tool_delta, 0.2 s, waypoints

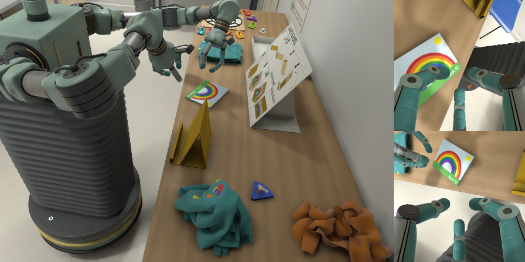R -44 493 850, 31 81 50, -43 59 -68, 34, tips 0 -25 147, 22 13 146, -22 12 146. L 73 554 1009, -32 81 -50, -43 -59 -68, 33, tips 0 25 146, 22 -12 147, -21 -12 146. Base. Camera 693, 4 67 74, 100 -7 0

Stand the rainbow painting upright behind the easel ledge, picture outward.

R500499501500500500499t500500500i501500500m500500500 L500499500500500500501t500500500i500500500m499500499 B508548502
